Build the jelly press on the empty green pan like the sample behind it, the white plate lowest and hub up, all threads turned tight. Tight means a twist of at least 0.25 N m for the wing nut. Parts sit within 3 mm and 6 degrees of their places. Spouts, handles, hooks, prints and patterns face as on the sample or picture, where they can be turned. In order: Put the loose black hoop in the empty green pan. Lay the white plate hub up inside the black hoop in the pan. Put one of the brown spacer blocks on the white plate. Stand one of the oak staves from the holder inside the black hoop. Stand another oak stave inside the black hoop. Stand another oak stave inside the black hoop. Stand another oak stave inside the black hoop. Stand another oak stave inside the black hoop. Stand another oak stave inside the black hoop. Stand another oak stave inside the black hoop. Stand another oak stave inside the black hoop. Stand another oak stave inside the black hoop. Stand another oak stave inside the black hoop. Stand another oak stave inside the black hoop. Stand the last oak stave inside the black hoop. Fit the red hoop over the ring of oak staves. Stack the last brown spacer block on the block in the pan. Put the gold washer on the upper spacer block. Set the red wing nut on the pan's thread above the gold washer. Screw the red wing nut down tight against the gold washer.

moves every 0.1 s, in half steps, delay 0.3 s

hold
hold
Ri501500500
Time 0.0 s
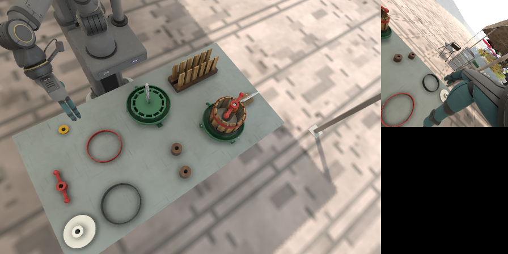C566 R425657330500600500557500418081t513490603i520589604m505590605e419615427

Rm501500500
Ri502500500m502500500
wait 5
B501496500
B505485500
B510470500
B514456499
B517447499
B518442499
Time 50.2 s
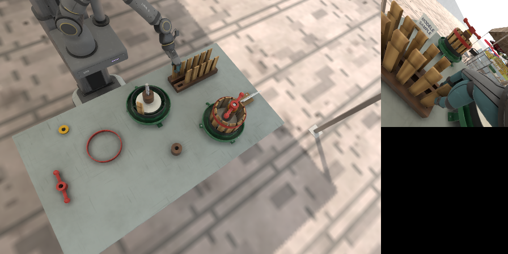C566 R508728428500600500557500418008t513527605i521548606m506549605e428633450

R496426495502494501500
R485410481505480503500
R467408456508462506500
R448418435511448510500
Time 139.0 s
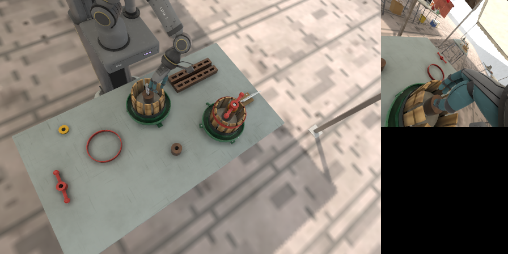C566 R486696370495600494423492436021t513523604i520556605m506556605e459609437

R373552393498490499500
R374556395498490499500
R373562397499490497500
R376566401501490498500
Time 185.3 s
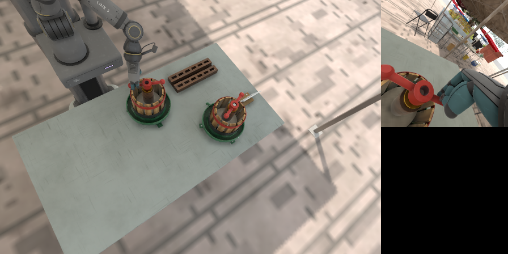C566 R467693378501600499494499400000t518537567i515540605m505536563e400604417

R604502491
R590502448i500499500
R561502414i500499500
R517500394i500499500
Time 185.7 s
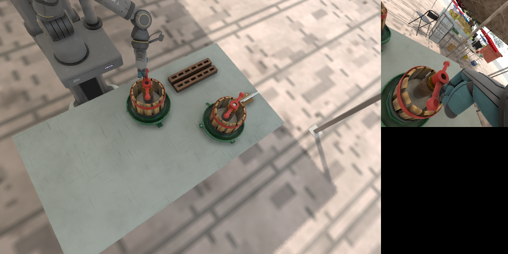C566 R478693390500600500494500400000t518537567i514543606m505536563e411609407

R473500397i500498499
R431500416
R404500454
R393500498i500501500
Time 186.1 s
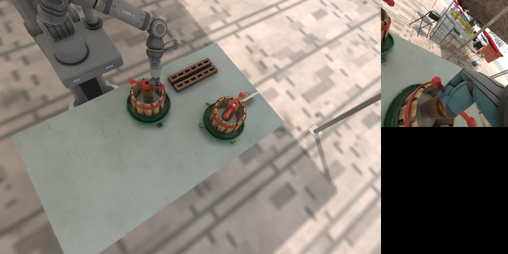C566 R488694377500600500494500400000t518537567i514540605m505536563e415613400

R403500542i499504501
R431502579i499505502
R471502598i499504501
R519502601
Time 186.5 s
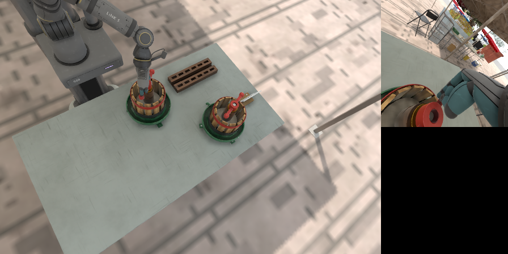C566 R473694370501600500495500400000t517537567i515537604m505536563e403606410

R558502583i500501500
R591502550e578534421
R603502507
R597502461
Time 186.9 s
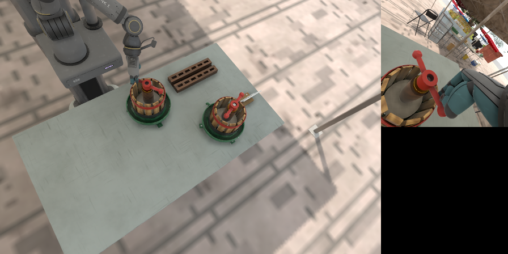C566 R469694385500600499494499400000t517537567i514540605m505536563e403605414

R571502424
R532502400i500502501
R490502395
R445500408i499503501
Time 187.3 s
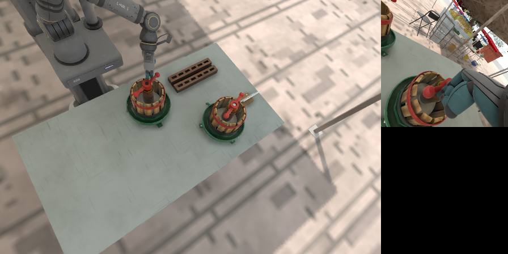C566 R485694387500600500494500400000t517537567i515539604m505536563e416612401

R413500438i499504501
R394500483
R399500528i499503501
R419500568i499504501
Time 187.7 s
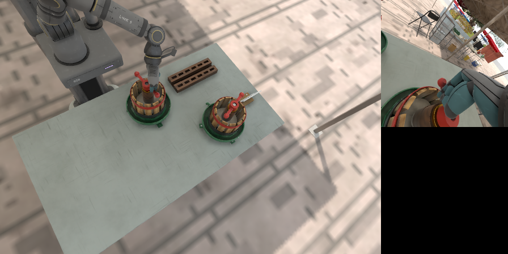C566 R483695371500600500494500400000t517537567i515539604m505536563e411611400

R456502592i499504501
R502502603
R546502589i499503501e536514467
R582502563i500501500
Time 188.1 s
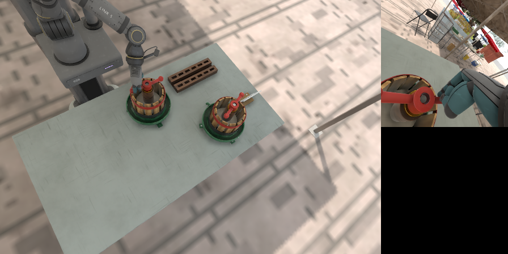C566 R468695375501600500494500400000t518537567i514541605m505536563e401605414

R599502523i500501500
R602502477
R583502437i500501500
R548502405i500499500
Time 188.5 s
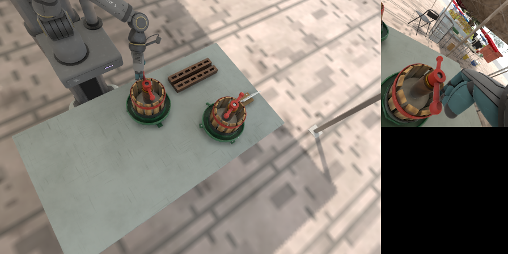C566 R477695390500600500494500400000t518537567i514543605m505536563e409608406

R504502394i500499500
R458502399i500499500
R430500423i500499500
R424500456i500499500
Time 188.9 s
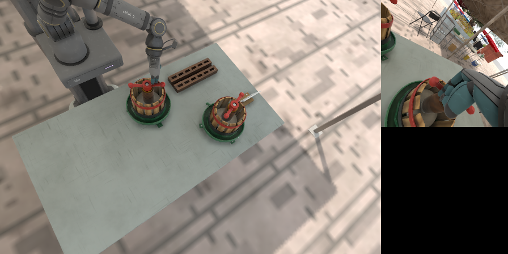C566 R488696380500600500494500400000t518537567i514542605m505536563e416614398

R438498481i499500500
R464500495i500501500
hold
hold
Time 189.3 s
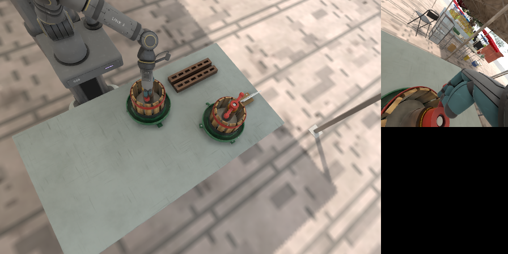C566 R478696368500600500494500400000t518537567i515539604m505536563e408610401

hold
R490498502i500501500
R482498504
R478498507
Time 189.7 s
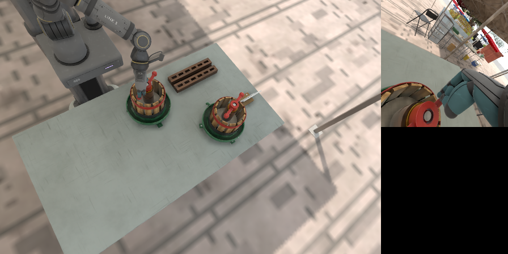C566 R475696368500600500494500400000t517537567i515538604m505536563e407609402

R480500508
Ri499501500
R489500503i499501500
Ri499502500
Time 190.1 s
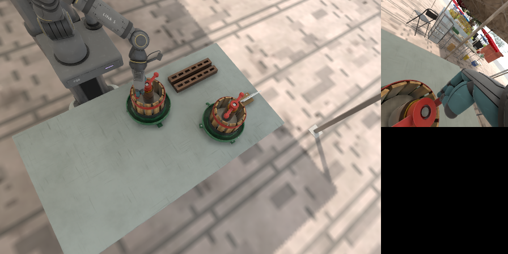C566 R473696368500600500494500400000t517537567i515539604m505536563e405608405

hold
hold
R499494497e501502489
R507486495i499502500
R513460493
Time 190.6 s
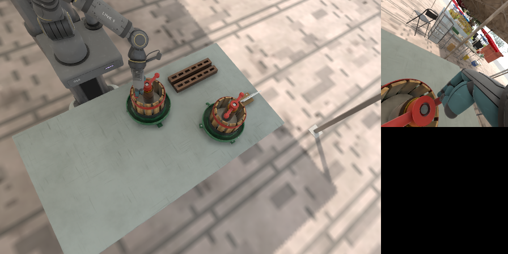C566 R473696369501600500494500400000t517537567i515539604m505536563e405607405

R513430500
R513402523i500501500
R512388549
R511388569i500501500
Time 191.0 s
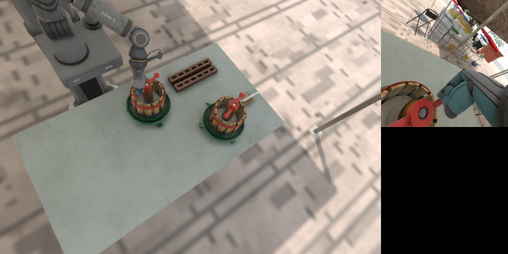C566 R474691368500600500494500400000t517537567i515539604m505536563e404607405

R510400575i500501500
R508426563i500501500
R505450546i500501500
R503474524i499500500
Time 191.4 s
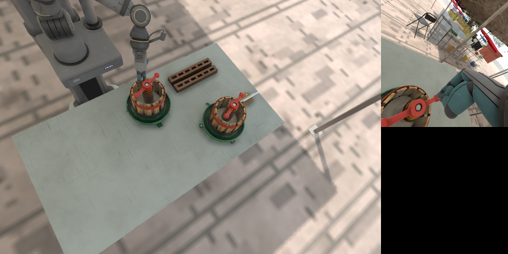C566 R476673378500600499494500400000t517537567i515538604m505536563e400604415

Ri499500500
Ri500501501
R499500497i500502501
Ri500502501
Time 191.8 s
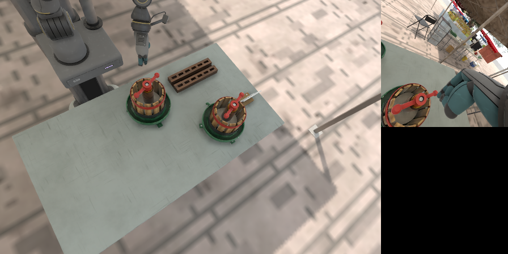C566 R477666384500600500494500400000t517537568i515537604m505536563e399604418

hold
Rt500500502i499504501
Rt499499515i499515503m500501509
Rt497484532i500531503m499508526
Rt496464535i502539502m498532540
Rt496455522i503537498m499550533
Rt498467507i503525496m499546517
